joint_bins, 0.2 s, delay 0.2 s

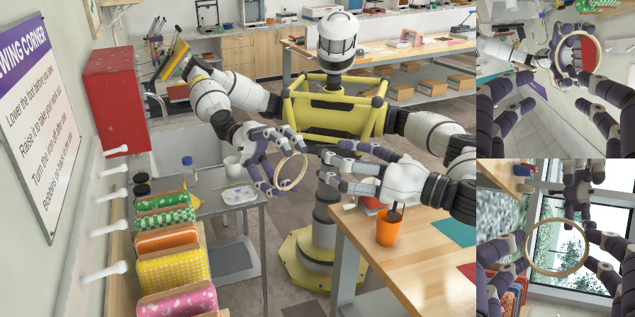R joints 130 26 -125 88 56 16 60, 895 63 1232, 46 88 -10, -8 16 98, 106, tips 30 -67 234, 29 65 235, -29 68 235, -29 -65 235. L joints 103 26 -88 34 2 96 4, 860 186 1273, -25 -97 0, 95 -25 17, 80, tips 30 52 235, 29 -53 234, -29 -53 235, -29 53 235. Torso joints 441. Camera 1719 347 1768, -76 -42 -49, -45 89 -6

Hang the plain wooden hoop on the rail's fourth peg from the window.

120 123 135 116 108 103 148 115 128 128 128 128 128 128 128 128 128 128 128 128 128 128 128 127 128 129 128 100 128 128 128 128 128 128 128 128 128 128 128 128 128
